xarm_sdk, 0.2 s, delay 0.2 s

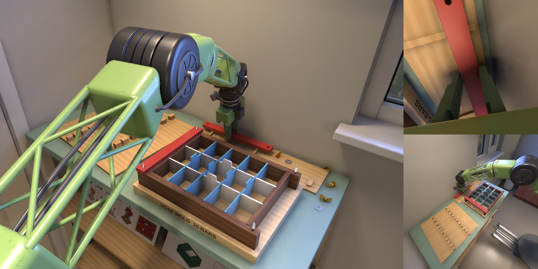R 1177 -110 24, 17 -5 -98, 94 -30 18, 30. Base. Camera 256 -281 632, 80 24 -55, 31 -95 3
arm.set_servo_cartesian([1177.2, -109.7, 24.0, 169.6, -0.1, 72.5])
arm.set_gripper_position(244)
base.move(0.0, 0.0, 0.0)

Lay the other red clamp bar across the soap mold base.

arm.set_servo_cartesian([1140.5, -122.3, 98.5, 170.5, -1.3, 64.9])
arm.set_gripper_position(4)
base.move(0.1, 0.1, 0.0)
